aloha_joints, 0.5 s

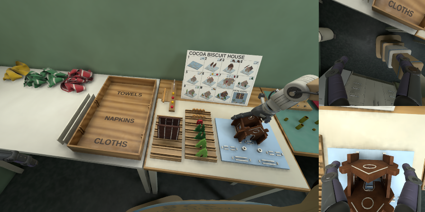R joints 85 70 -126 77 -36 -2 -147, 376 -587 72, 25 -9 -96, -38 -93 -1, 126, tips 0 -84 140, 0 83 142. L joints 139 51 -129 133 -72 22 -105, 292 328 313, 0 0 -100, 0 -100 0, 121, tips 0 69 146, 0 -69 147. Torso joints 659. Base. Camera 90 -22 673, 63 -17 -76, -26 -97 0
[2.431, 0.887, -2.246, 2.319, -1.249, 0.387, -1.825, 0.96, 0.000, 0.069, 0.146, 0.000, -0.069, 0.147, 1.484, 1.218, -2.201, 1.351, -0.629, -0.030, -2.557, 1.00, 0.000, -0.084, 0.140, 0.000, 0.083, 0.142, 0.659, 0.000, 0.000, 0.000]

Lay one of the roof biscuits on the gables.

[2.432, 0.888, -2.246, 2.320, -1.249, 0.387, -1.824, 0.95, 0.000, 0.069, 0.146, 0.000, -0.068, 0.146, 1.566, 1.272, -2.184, 1.431, -0.723, -0.064, -2.556, 1.00, 0.000, -0.083, 0.141, 0.000, 0.083, 0.141, 0.659, 0.000, 0.000, 0.000]
